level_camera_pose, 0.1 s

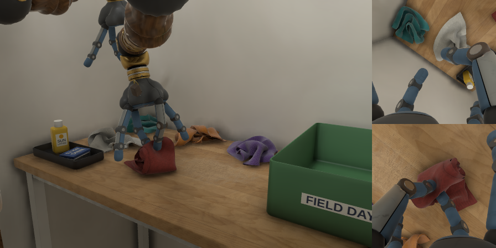R -85 262 805, 22 95 -21, -68 30 67, 4, tips 0 -8 178, 115 0 177, 0 16 176, -116 0 177. L -201 40 1080, 11 98 18, 69 6 -72, 41, tips 0 30 179, 146 0 158, 0 -30 179, -144 0 160. Base. Camera 339, 0 25 97, 100 0 0
R479566451522595479432530567004t500500500i500500500m500500500r500500500 L450510520511598518569506428041t500500500i500500500m500500500r500500500 B500500500

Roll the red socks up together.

R477566453526594477430535563000t500522485i501500500m501472481 L450510520511598518569506428040r497500497
